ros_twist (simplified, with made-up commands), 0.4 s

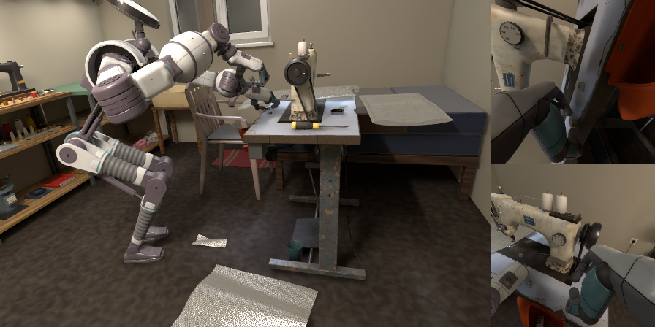R 665 -297 911, 9 33 -94, 96 -28 0, 4, tips 24 41 133, 27 76 135, 9 54 93. L 755 -56 768, 37 62 -70, -91 39 -14, 17, tips 24 -32 134, 25 -84 135, 9 -54 93. Base. Camera 522 -1602 1132, 6 92 -39, 99 -10 -8

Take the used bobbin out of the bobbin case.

right_twist: {linear: {x: 0.000, y: 0.000, z: 0.000}, angular: {x: 0.00, y: 0.00, z: 0.00}}
right_gripper: {position: 0.004}
right_thumb: {thumb_x: 0.000, thumb_y: 0.000, thumb_z: 0.000}
right_index: {index_x: 0.000, index_y: 0.000, index_z: 0.000}
right_middle: {middle_x: 0.000, middle_y: 0.000, middle_z: 0.000}
left_twist: {linear: {x: 0.000, y: 0.000, z: 0.009}, angular: {x: 0.00, y: 0.00, z: 0.00}}
left_gripper: {position: 0.017}
left_thumb: {thumb_x: 0.000, thumb_y: 0.000, thumb_z: 0.000}
left_index: {index_x: 0.000, index_y: 0.000, index_z: 0.000}
left_middle: {middle_x: 0.000, middle_y: 0.000, middle_z: 0.000}
cmd_vel: {linear: {x: 0.000, y: 0.000}, angular: {z: 0.000}}
